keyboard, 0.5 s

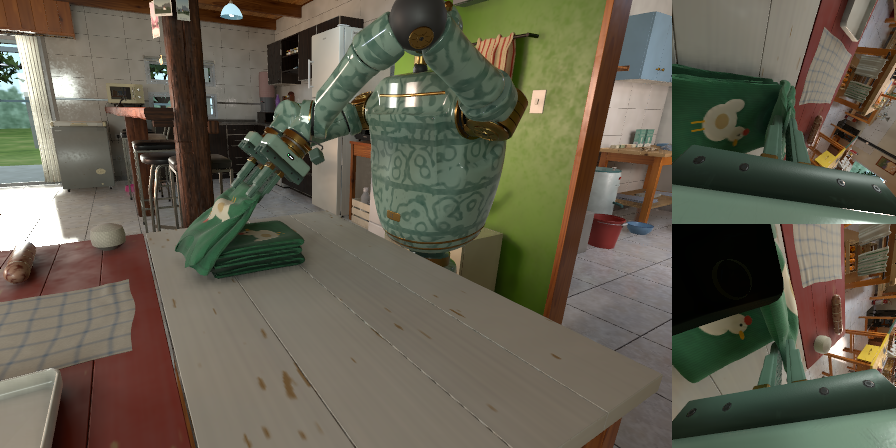R -225 173 871, -58 74 -34, -64 -67 -37, 8. L -167 171 771, -58 74 -34, -63 -68 -38, 7. Base. Camera 338, 1 29 96, 100 -2 0

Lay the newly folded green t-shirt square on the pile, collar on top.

R> d23 f27 w14 k3 j4 x3 L> d23 f26 w15 k2 j4 x3
